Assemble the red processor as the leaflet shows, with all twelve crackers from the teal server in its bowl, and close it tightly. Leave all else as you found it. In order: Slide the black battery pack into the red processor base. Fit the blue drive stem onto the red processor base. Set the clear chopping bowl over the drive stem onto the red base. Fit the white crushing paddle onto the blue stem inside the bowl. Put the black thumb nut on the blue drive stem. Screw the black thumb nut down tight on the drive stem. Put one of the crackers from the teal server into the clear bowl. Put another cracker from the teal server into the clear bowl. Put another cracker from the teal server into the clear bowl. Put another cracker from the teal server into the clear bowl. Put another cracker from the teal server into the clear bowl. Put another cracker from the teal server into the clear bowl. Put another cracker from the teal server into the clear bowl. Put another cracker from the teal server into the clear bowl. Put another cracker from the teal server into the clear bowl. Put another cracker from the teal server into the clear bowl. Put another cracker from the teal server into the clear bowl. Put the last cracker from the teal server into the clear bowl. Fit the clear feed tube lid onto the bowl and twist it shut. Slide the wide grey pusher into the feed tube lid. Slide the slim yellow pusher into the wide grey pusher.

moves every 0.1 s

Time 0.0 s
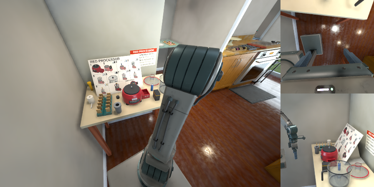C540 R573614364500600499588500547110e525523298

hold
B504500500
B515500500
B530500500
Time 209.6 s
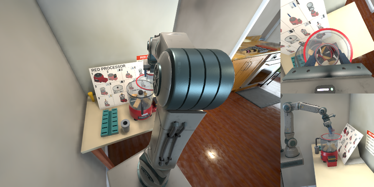C540 R515583393501593537600500498066e517520284

R449499475
R461502480
R474504487
R487504494
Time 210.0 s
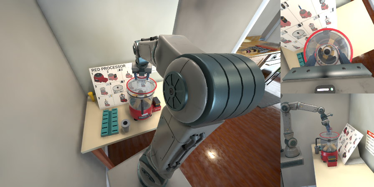C540 R501584386501593537600500498066e521520279

hold
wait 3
R500499500
hold
hold
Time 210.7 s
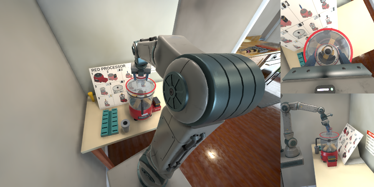C540 R500585385501593537600500498066e521520279

R500505500
R500510500
R501512500
R500510500
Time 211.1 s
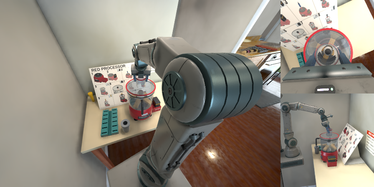C540 R500588386501593537600500498066e520520279

R500508500
R500506500
hold
hold
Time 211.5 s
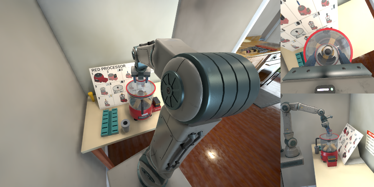C540 R500590386501593537600499498066e520520280

hold
R501504501500507501500
R501504501500514501500
R501504501500519501500
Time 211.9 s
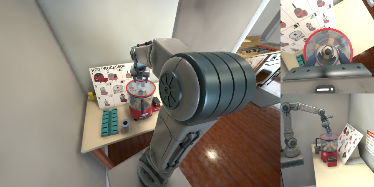C540 R501590386506593537599499486066e519520280

R501504501500520501500
R501504501500521501500
R501504501500521501500
R501504501500521501500
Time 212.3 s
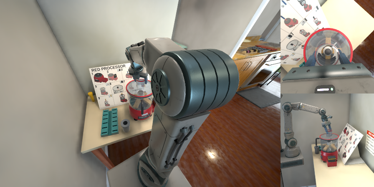C540 R501590386516593534591499458066e516520282

R501504501500521501500
R501504501500521501500
R501504501500521501500
R501504501500521501500
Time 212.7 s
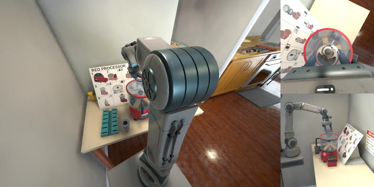C540 R501590385525593528576499434066e512520286

R501504501500522501500
R501504501500522501500
R501504501500521501500
R501504501500519501500
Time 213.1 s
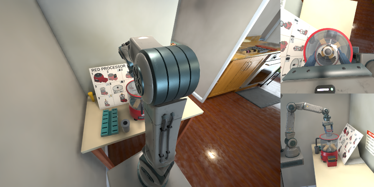C540 R501590385532592520555499417066e508521290

R501504501500517501500
R500504500500515501500
R499504500500513501500
hold
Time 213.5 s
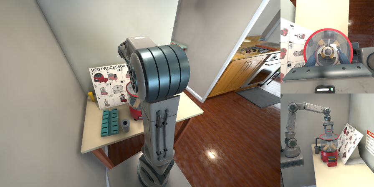C540 R502590385535593516543499410065e505521292

hold
hold
R499504501500509501500
R499504500500512501500
R499504500500514501500
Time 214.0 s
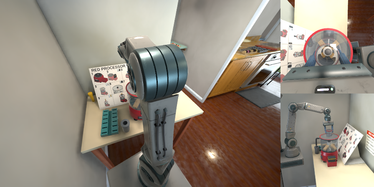C540 R501590385535593515540499409065e505521293

R499504500500514501500
R499504501500512501500
hold
hold
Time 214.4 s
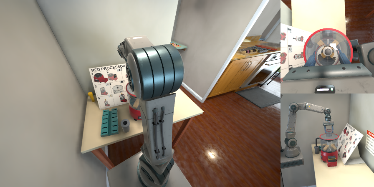C540 R502590385535593512535499406066e504522294

R499504501500508501513
hold
hold
hold
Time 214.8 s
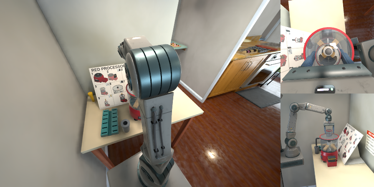C541 R502591385535593510529499404079e503522295

hold
hold
R500485500
R500471499
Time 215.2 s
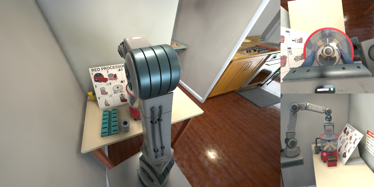C541 R502589385535593510528499404079e503522295

R500466499
R499471496500499500500
R493478488500496502500
R485485477499493504500
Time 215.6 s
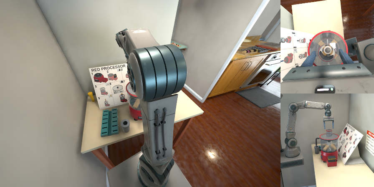C541 R500577383534593511530500405079e506521292

R477496464498490506500
R472508457496489507500
R472521455496488508500
R474531458496487508500
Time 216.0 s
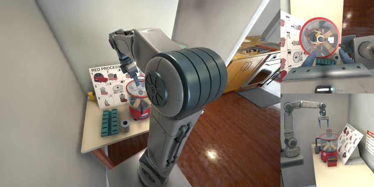C540 R490579367524596512544500410079e515520282

R477541464495487508500e522500486
R479547469494487508500
R482551474494487507500
R485552477495487507500
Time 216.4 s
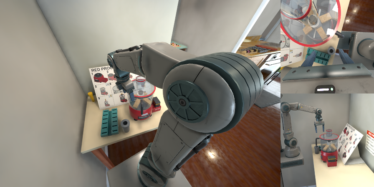C540 R481598354511599508560500420079e521520277

R487553480494487507500
R489554482494487507500
R489556484493487506500
R490556485493487506500
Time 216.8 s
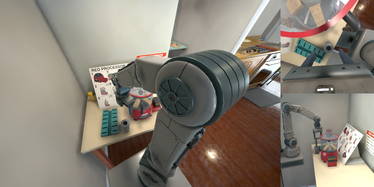C540 R476620346501600501574500433079e517520280

R491554487493487506500
R493550489494488505500
R495539492496491504500
R497526494497494503500
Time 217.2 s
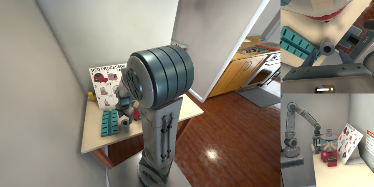C540 R473640341495600492584500446079e504521289

R499512497
hold
hold
hold
hold
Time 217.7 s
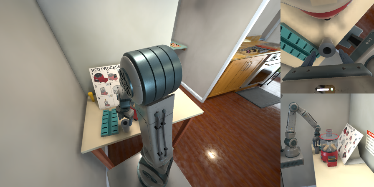C540 R473644341494599490585500448079e502521291

R499507500
R499513500499499500500
R499515500
R500511500
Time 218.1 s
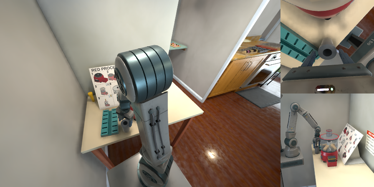C541 R473648341494599489586500448079e498522294

R501507499
R500503500
hold
hold
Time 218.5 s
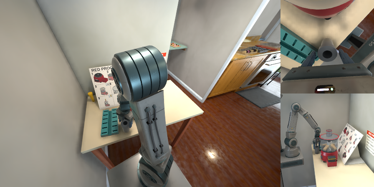C540 R472649341494599489586500448079e497523295

R500500500500500500477
hold
hold
hold
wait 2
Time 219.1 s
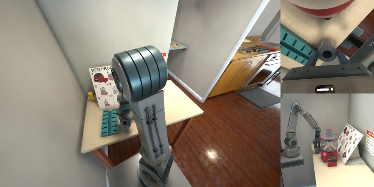C540 R472649341494599489586500448063e497523295

R502485501500500499504
R503468503
R504451505
R505444506
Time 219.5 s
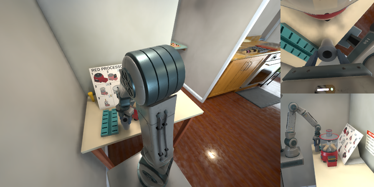C540 R473638342494599490586499448063e505521289

R504440507
R505440507
R505440507
R505440507
